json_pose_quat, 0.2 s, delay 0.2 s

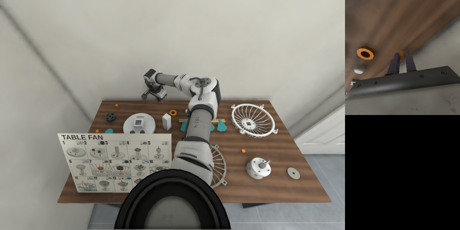R 884 80 48, 18 -13 -97, 60 80 1, 17. Base. Head 0 52. Camera 246 0 700, 62 0 -78, 0 -100 0
{"arm": {"position": [0.884, 0.080, 0.048], "rotation": [0.108, 0.314, 0.943, -0.033], "gripper": 0.017}, "base": [0.000, 0.000, 0.000], "head": [-0.001, 0.900]}

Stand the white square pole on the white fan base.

{"arm": {"position": [0.881, 0.016, 0.040], "rotation": [0.108, 0.341, 0.933, -0.036], "gripper": 0.000}, "head": [-0.003, 0.898]}
